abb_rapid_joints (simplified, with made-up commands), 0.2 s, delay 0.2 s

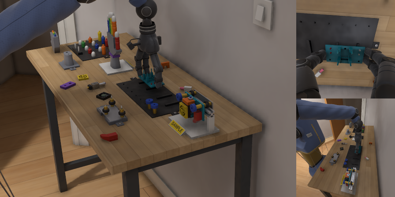R joints 123 13 -117 94 -69 30 66, 787 23 40, 1 0 -100, -21 98 0, 112, tips 0 -70 177, 15 64 178, -15 64 178. Torso joints 405. Base. Camera 450 -1667 759, 17 89 -42, 98 -21 -5
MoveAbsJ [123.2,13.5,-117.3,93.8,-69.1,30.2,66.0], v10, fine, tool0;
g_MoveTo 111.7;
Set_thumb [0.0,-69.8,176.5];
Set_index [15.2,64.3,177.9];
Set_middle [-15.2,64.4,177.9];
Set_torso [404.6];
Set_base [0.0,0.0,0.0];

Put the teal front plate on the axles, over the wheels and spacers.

MoveAbsJ [127.9,17.9,-116.3,99.2,-70.9,32.5,66.4], v300, fine, tool0;
g_MoveTo 96.7;
Set_thumb [0.0,-62.9,176.8];
Set_index [15.2,59.2,178.1];
Set_middle [-15.2,59.3,178.2];
Set_torso [403.4];
Set_base [-0.1,0.2,0.0];
